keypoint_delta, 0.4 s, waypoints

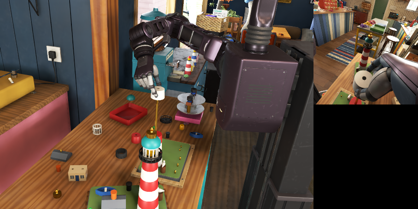R 21 352 818, 45 88 -13, -28 -1 -96, 24, tips 12 14 105, 12 63 105, 6 38 53, -9 36 47, -18 35 43. Base. Camera 652, 2 44 90, 100 -5 0

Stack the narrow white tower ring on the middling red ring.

R501584500494502484502501513t501514498i502486497m500500500r500500500l500500500
